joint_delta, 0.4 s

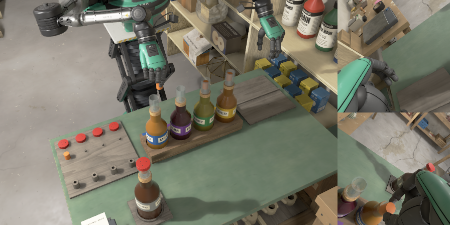R joints 102 41 -87 98 66 -81 63, 556 -127 311, -1 -1 -100, 100 -9 -1, 7, tips 15 30 125, 15 61 126, 7 44 69, -10 40 61, -22 40 55. L joints 99 76 -91 107 -109 64 -140, 521 342 257, 0 -1 -100, -100 -7 0, 53, tips 15 -13 124, 24 -80 126, 7 -81 125, -10 -40 66, -22 -40 59. Torso joints 342. Base. Camera 1367 -437 1043, -65 27 -71, 41 91 -3

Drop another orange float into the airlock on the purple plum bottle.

R503400501386517541431493t500507498i500493498m500500499r500501499l500500500 L502501501502501502500499t500500500i500500500m500500500r500500499l500500500 T499 B500500500
